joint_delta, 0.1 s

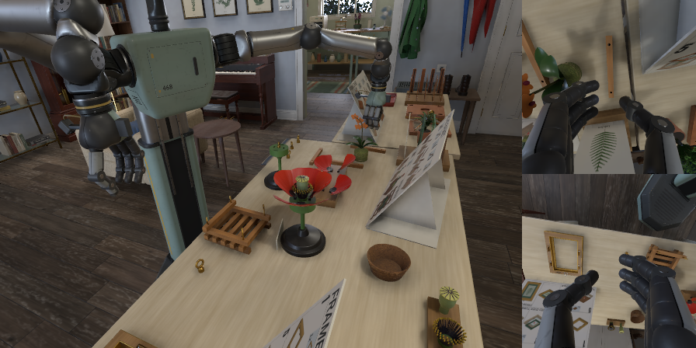R joints 139 48 -135 99 -80 29 4, 524 -366 323, 1 0 -100, -59 81 0, 30, tips 0 -25 145, 23 23 147, 0 23 147, -23 23 147. L joints 103 63 -130 45 -74 24 -10, 476 704 133, -1 -1 -100, -13 99 0, 30, tips 0 25 145, 23 -23 147, 0 -23 147, -23 -23 147. Torso joints 745. Base. Camera 1126 -487 607, -68 55 -48, 66 75 -7

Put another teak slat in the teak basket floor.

R499499500499500500499501t500500500i500500500m500500500r500500500 L426509531501552499570501t500501500i500501500m500501500r500501500 B500500500
